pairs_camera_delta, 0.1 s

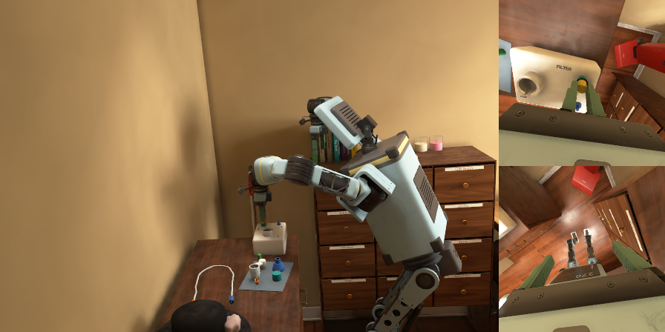R 334 -78 2226, 10 96 25, 42 -27 87, 110. L 59 223 2009, 10 96 24, 12 -26 96, 17. Base. Camera 837, -10 -96 -25

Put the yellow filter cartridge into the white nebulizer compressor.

R: position x=+0 y=+0 z=+0 | L: position x=+1 y=+6 z=+2 grip=-2 | base forward=+0 left=+0 turn_left=+0.0
